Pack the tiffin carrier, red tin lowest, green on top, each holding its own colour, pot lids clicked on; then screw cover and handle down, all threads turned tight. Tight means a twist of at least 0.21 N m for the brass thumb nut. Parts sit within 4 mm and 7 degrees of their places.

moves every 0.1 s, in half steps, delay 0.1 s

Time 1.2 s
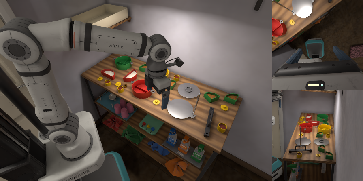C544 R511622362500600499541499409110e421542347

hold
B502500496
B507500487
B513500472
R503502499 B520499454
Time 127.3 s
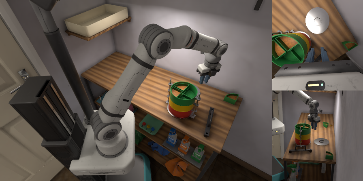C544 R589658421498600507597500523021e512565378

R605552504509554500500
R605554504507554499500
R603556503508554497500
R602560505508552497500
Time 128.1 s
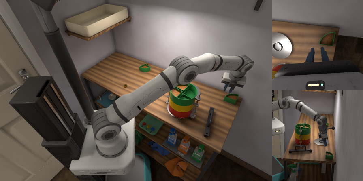C544 R633682423509598516585501448021e543608382

R542540503502518496500
R521528502501510498500
R508518501
hold
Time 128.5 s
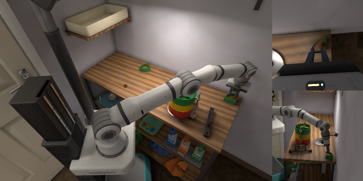C544 R640690423512598516578500437021e546621382

hold
hold
R500500500
R500502500
R500508496
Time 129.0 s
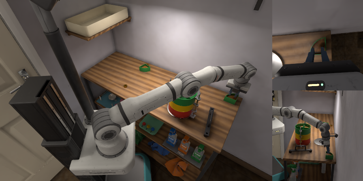C544 R640691423513598516578500438021e546621382

R501516494
R501520494
R499522497
R500518500
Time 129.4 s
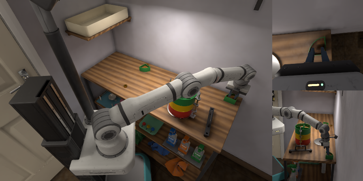C544 R640695422513598516578500438021e547621382

R500512500500500500514
hold
hold
hold
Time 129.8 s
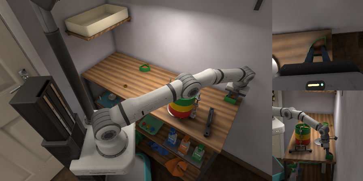C544 R640696422512598516578500438033e547623382

hold
hold
R500496500
R498482499500502500500
R494464499500504500500
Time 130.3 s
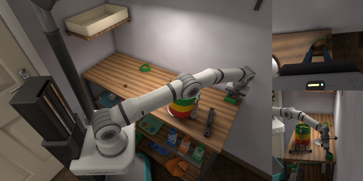C544 R641696422512598516578500437034e547623382

R479442498500514500500
R459432493500526500500
R437424490500540500500
R422422488500550500500
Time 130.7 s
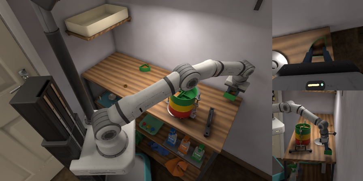C544 R633683421515598514566500425034e540601381

R415424489500556500500
R412428486497558501500
R411432485499558502500
R410432487499558502500
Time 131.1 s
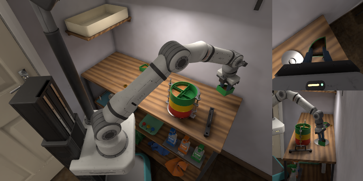C544 R616668419520598507531500405034e524577379

R410434487499558502500
R410438487499558502500
R406444485499560502500
R402448486499562502500
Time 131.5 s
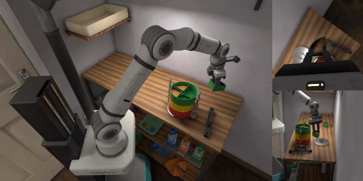C544 R600656416521598500496500400034e512565377

R399456487499562502500
R399466487499562502500
R403480487499560502500
R411490490499556502500
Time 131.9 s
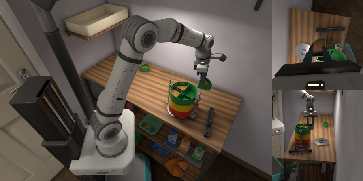C544 R579648414519598491454501411034e497555374

R430502491499542502500
R452508495499528502500
R473510497499516502500
R487510499500508500500
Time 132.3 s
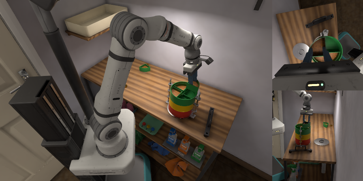C544 R566649412515598486431500427034e488550372

hold
hold
hold
R500510500500502500500
R501520498500504500500
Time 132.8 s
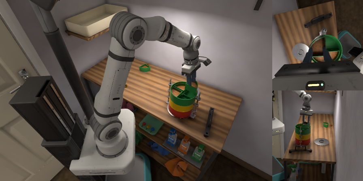C544 R565649412515598486430500428034e488550372

R503532499
R503536499
R500538500
R500538500
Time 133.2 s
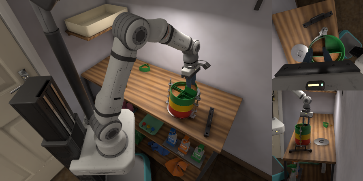C544 R566656412515598485429500429034e491552374

R500534500
R500530500
R500522500
R498514499
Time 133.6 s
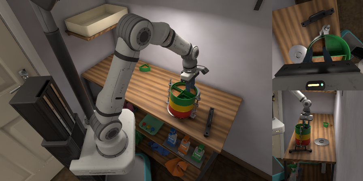C544 R566663412515598485429500429034e494554376

R500506500
hold
hold
R500500500500500500490
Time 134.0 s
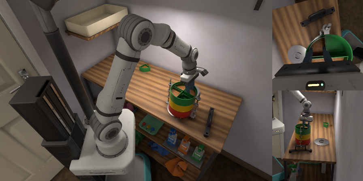C544 R566664412515598485429500429034e494554376

hold
hold
hold
hold
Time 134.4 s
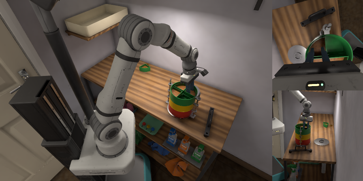C544 R566664412515598486429500429024e494554376

hold
R498490499
R498472499
R499458502
R498452504
R491460516501498503495
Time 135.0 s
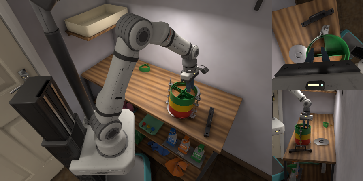C544 R565660412515598486429500429024e492553374

R480472535501494503500
R467486562501490503500
R453496589503486503500
R442506604504482506500
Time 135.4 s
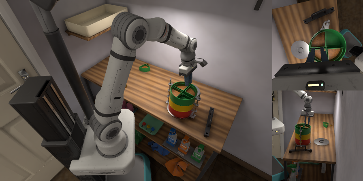C544 R561654421514598487433500426019e488552377

R436512612504480506500
R435518616505480504500
R435524616505482504500
R435528616504482506500
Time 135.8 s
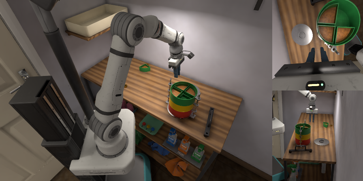C544 R548656444512599491444500417019e487555387

R437532615504480506500
R436534614504480506500
R436536612504480506500
R436538612504480506500
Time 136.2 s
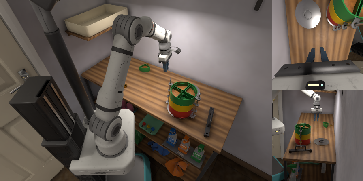C544 R534663467509599494455499411019e485563401

R436540612504480506500
R437540610504480506500
R439542611504482506500
R440544609504482506500
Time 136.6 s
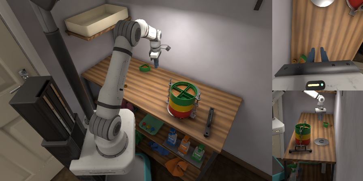C544 R521671490506600497468499405019e483574416

R437544610504480506500
R439546605502480505500
R445546598502482505500
R455544579502486505500
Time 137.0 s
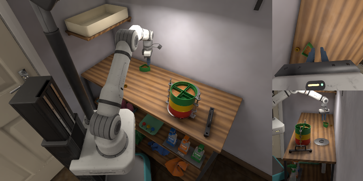C544 R509680512502600499481499402019e480592431

R470536555503490503500
R483528530
R494520515502498501500
R498512506
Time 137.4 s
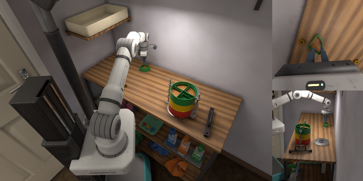C544 R503688522500600500487500401019e478602436

hold
R500500500
hold
hold
R504512500
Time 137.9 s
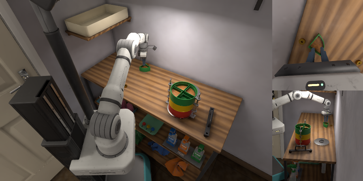C544 R503689522500600500488500401019e478602436

R508524501
R506534501
R503534499
R501524498
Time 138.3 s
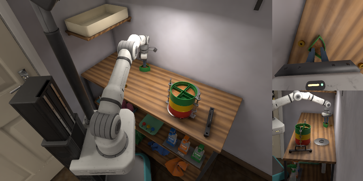C544 R504694522500600500487500401019e479605437

R502516501500500500513
hold
hold
hold
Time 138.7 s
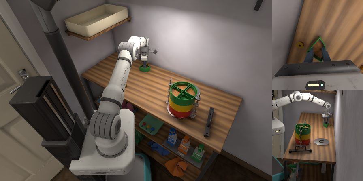C544 R504697522500600500487500401029e479607438

R498496499
R501484498
R502468494
R513452480
R526442461500498500500
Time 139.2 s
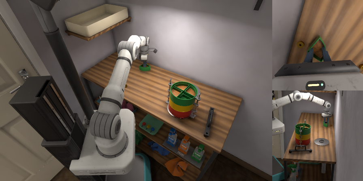C544 R504693521500600500488500401029e480602436

R545436437
R555434417500496500500
R563436405
R564438401500496500500
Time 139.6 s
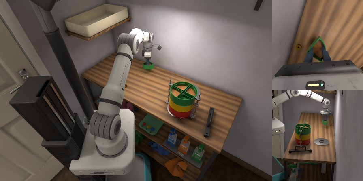C544 R514680508500600500490500401029e484585424

R565442400497496501500
R565442400497496501500
R566444398500496500500
R566446398500496500500
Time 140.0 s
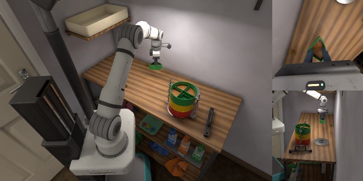C544 R525670490499600500492500400029e487574414

R565448395498496499500
R563450394498494499500
R560452391
R558456390500496500500
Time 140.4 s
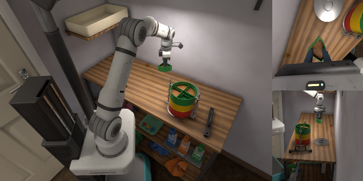C544 R539659469500600500495500400029e490563399

R556460387498496499500
R550464384498496499500
R542470379498496499500
R534476375500496500500
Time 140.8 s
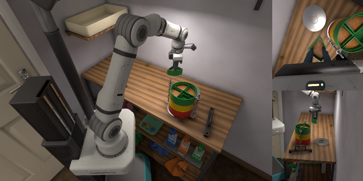C544 R551650443500600500498500400029e489554381

R525484371
R517490370498498499500
R508498377498498499500
R501504392
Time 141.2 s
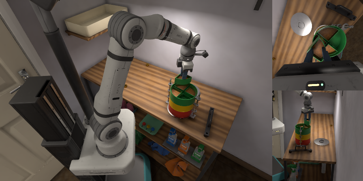C544 R556647416500600500501500400029e485548367

R499508417
R498510445
R497512471
R497510486
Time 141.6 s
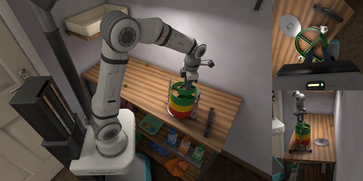C544 R556649401500600500501500400029e483546362

R500506496
R501502498
hold
hold
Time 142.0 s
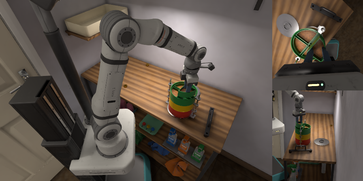C544 R556650400500600500501500400029e483546362

R500510500
R500520500500498500500
R500532500
R500536500
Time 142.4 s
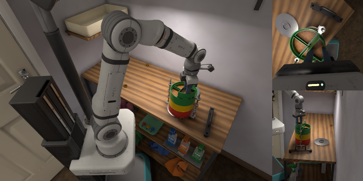C544 R556654400500600500502500400029e484547363

R500538500
R500538500
R500536500
R500530500
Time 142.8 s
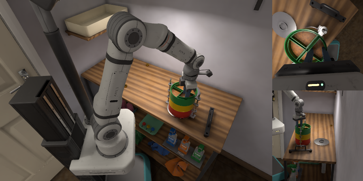C544 R556662400500600500502500400029e488549365

R500522500
R498514499
R500506500
hold
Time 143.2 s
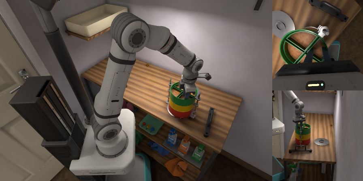C544 R556665400500600500502500400029e490549366

hold
R500500500500500500490
R500500500500500500490
R500500500500500500490
hold
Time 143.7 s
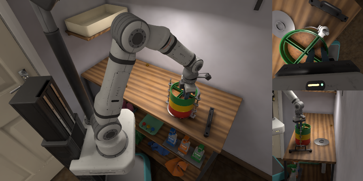C544 R556665400500600500502500400019e490549366

R500490500
R500476500
R500460500
R500452500
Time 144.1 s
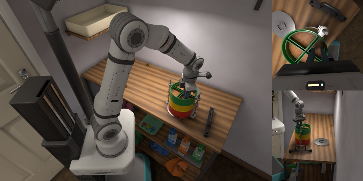C544 R556661400500600500502500400019e488548365

R505456509500498500516
R516470522500492500500
R531482544500484500530
R546488566500474500500
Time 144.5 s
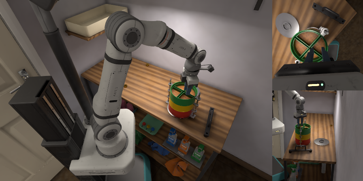C544 R558654402500600500505500400031e486548364

R554492582500468500527
R560500593500466500500
R557514594500468500500
R550530591502470501500
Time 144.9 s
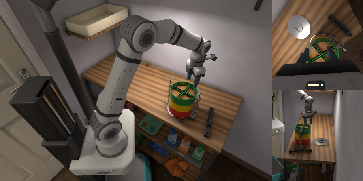C544 R570654422500600499530499404062e499556376

R540548585502474501500
R530568583501478498500
R522586579501482498500
R516598574501486498500
